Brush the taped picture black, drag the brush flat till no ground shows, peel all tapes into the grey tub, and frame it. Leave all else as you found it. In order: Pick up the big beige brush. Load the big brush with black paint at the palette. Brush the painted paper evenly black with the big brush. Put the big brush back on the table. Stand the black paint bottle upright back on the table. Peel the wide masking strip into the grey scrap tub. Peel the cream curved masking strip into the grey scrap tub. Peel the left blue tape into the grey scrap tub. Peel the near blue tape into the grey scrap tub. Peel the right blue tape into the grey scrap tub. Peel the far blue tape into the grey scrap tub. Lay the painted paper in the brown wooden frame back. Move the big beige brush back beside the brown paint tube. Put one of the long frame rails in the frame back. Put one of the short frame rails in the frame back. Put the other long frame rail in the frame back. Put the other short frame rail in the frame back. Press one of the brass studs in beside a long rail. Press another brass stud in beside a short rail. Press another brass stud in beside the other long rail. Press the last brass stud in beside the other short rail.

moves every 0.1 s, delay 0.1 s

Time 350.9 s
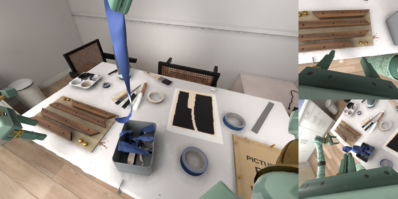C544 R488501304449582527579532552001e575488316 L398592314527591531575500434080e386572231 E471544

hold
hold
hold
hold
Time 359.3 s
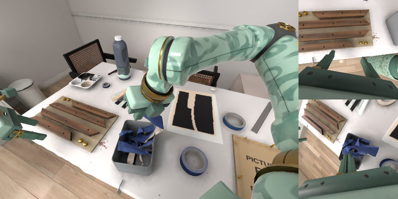C544 R487572310469594515589523538001e565520334 L398592314527591531575500434080e386572231 E471544

R471509488493513491500
R473510488493512491500
R479514487492512491500e461502498
R488518486492512492500e471506498
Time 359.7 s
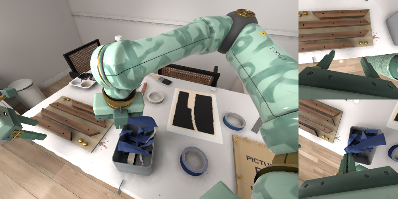C544 R475576306484598510597514520002e548517333 L398592314527591531575500434080e386572231 E471544

R500522486493512492500
R508525486493512492500
R511527485492512492500
R511525486493511492500
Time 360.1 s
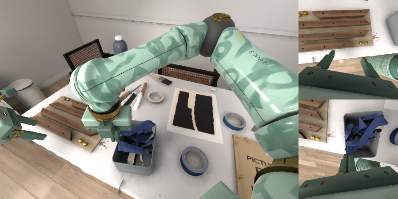C544 R474586299498600500600502501002e538519333 L398592314527591531575500434080e386572231 E471544

R507514492496507495500
R503504497
hold
hold
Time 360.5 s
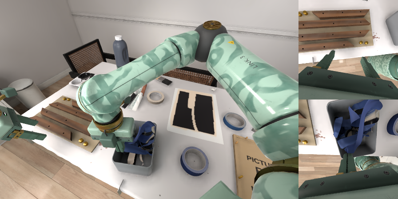C544 R477593296505600493599494490002e536522333 L398592314527591531575500434080e386572231 E471544

hold
hold
hold
hold
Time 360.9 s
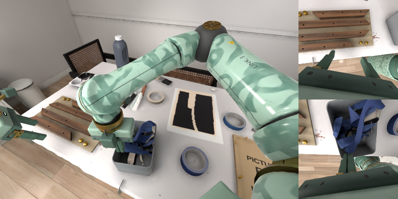C544 R477593296505600493599494490002e536522333 L398592314527591531575500434080e386572231 E471544

R503511498
R505522496
R505526496e499521502
R505525497e501522502
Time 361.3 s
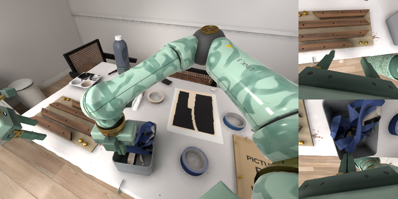C544 R478598295505600493599494490002e536526333 L398592314527591531575500434080e386572231 E471544

R504525498
R503525499
R502525499
R502523500
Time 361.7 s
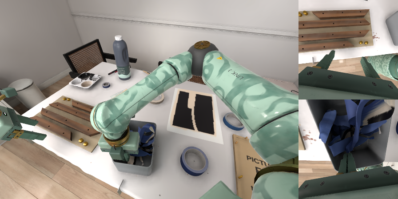C544 R480611294505600493599494490002e536537334 L398592314527591531575500434080e386572231 E471544

R501513500
R501504499
hold
hold
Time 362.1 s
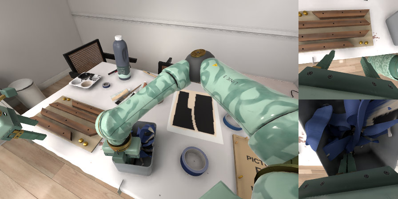C544 R480616294505600493599494490002e536539334 L398592314527591531575500434080e386572231 E471544

R500499500
R500499500500500500531
hold
hold
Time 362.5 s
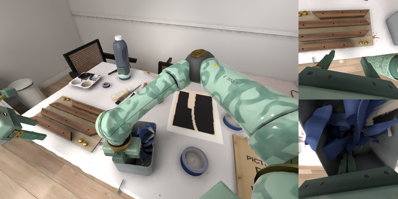C544 R480616294505600493599494490010e536539334 L398592314527591531575500434080e386572231 E471544

hold
hold
hold
R501498499
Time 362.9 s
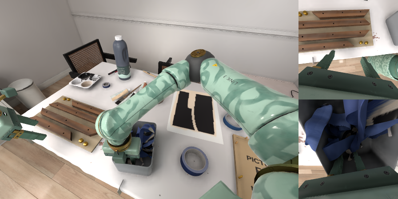C544 R480616294505600493599494490033e536539334 L398592314527591531575500434080e386572231 E471544

R501489497
R501479496
R500468497
R499460498
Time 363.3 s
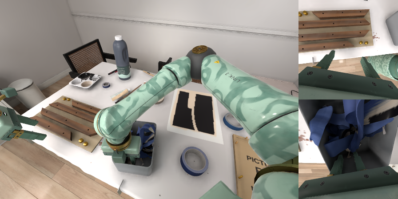C544 R480611293505600493599494490033e536536334 L398592314527591531575500434080e386572231 E471544

R499456500e503470498
R499455500e504471497
R498456500
R498459500
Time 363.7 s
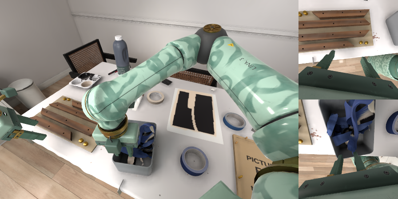C544 R480593293505600493599495490033e538522333 L398592314527591531575500434080e386572231 E471544

R499475500
hold
R500499500
hold
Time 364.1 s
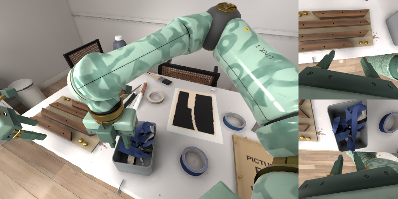C544 R479581293505600493599494490033e539514331 L398592314527591531575500434080e386572231 E471544

hold
R492512496499497504500
R483523493499494508500
R479524491499493508500
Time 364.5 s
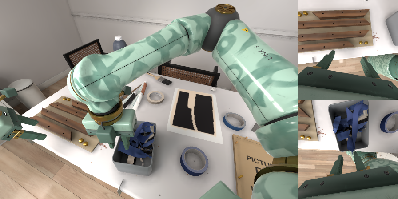C544 R477583293503600493600496492033e538516332 L398592314527591531575500434080e386572231 E471544

R478520489499494508500
R479513488500495507500e486521499
R481507489500496505500
R481504489499497504500
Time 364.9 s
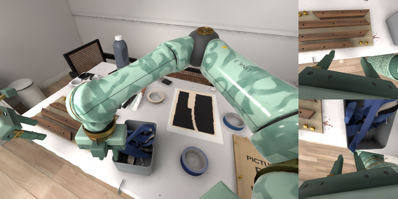C544 R468592288493599491600507501033e532526332 L398592314527591531575500434080e386572231 E471544

R481502489499498504500
R481502489500498504500
R482502489500498503500
R489501493500498502500
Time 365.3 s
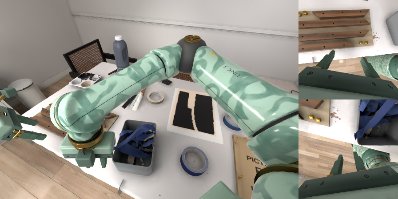C544 R459594284488599490599513505033e525530330 L398592314527591531575500434080e386572231 E471544

hold
hold
hold
R509481506501493498500
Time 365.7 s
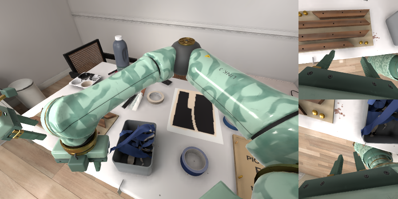C544 R456594282486599490599515507033e522530329 L398592314527591531575500434080e386572231 E471544

R518465513503486496494
R526471521503483495500
R531485528503482495494e529494509
R535495535504482495500e534502510
